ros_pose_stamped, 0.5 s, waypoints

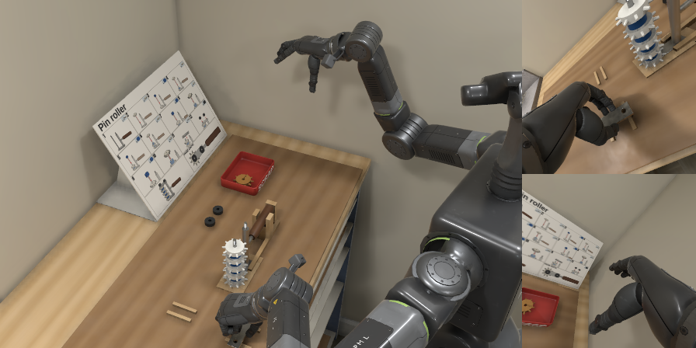R 597 -181 331, 38 -1 -92, 92 0 38, 96, tips 15 -12 123, 21 106 124, 4 106 125, -13 107 122, -28 104 102. L 346 338 37, 0 0 -100, -97 -25 0, 20, tips 15 -29 124, 23 -64 125, 6 -65 125, -10 -40 61, -21 -40 55. Base. Camera -148 914 1100, 47 -61 -64, -78 -62 1
right_pose: {position: {x: 0.5974, y: -0.1814, z: 0.3309}, orientation: {x: 0.693, y: 0.694, z: 0.136, w: 0.141}}
right_gripper: {position: 0.0960}
right_thumb: {thumb_x: 0.0150, thumb_y: -0.0121, thumb_z: 0.1231}
right_index: {index_x: 0.0211, index_y: 0.1057, index_z: 0.1242}
right_middle: {middle_x: 0.0040, middle_y: 0.1063, middle_z: 0.1253}
right_ring: {ring_x: -0.0125, ring_y: 0.1067, ring_z: 0.1216}
right_little: {little_x: -0.0281, little_y: 0.1044, little_z: 0.1022}
left_pose: {position: {x: 0.3464, y: 0.3379, z: 0.0372}, orientation: {x: -0.791, y: 0.612, z: 0.000, w: 0.000}}
left_gripper: {position: 0.0205}
left_thumb: {thumb_x: 0.0150, thumb_y: -0.0291, thumb_z: 0.1237}
left_index: {index_x: 0.0234, index_y: -0.0645, index_z: 0.1252}
left_middle: {middle_x: 0.0057, middle_y: -0.0647, middle_z: 0.1248}
left_ring: {ring_x: -0.0095, ring_y: -0.0405, ring_z: 0.0614}
left_little: {little_x: -0.0207, little_y: -0.0399, little_z: 0.0554}
base: {forward: 0.0000, left: 0.0000, turn_left: 0.000}

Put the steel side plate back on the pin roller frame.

right_pose: {position: {x: 0.5966, y: -0.1818, z: 0.3313}, orientation: {x: 0.693, y: 0.694, z: 0.136, w: 0.141}}
right_thumb: {thumb_x: 0.0149, thumb_y: -0.0120, thumb_z: 0.1231}
right_index: {index_x: 0.0211, index_y: 0.1056, index_z: 0.1242}
right_ring: {ring_x: -0.0126, ring_y: 0.1067, ring_z: 0.1216}
left_pose: {position: {x: 0.3496, y: 0.3326, z: 0.1455}, orientation: {x: -0.791, y: 0.612, z: 0.000, w: 0.001}}
left_gripper: {position: 0.0054}
left_thumb: {thumb_x: 0.0171, thumb_y: -0.0512, thumb_z: 0.1167}
left_index: {index_x: 0.0217, index_y: -0.0510, index_z: 0.1211}
left_middle: {middle_x: 0.0054, middle_y: -0.0534, middle_z: 0.1207}
left_ring: {ring_x: -0.0095, ring_y: -0.0415, ring_z: 0.0570}
left_little: {little_x: -0.0207, little_y: -0.0399, little_z: 0.0534}
base: {forward: -0.0001, left: 0.0000, turn_left: 0.000}
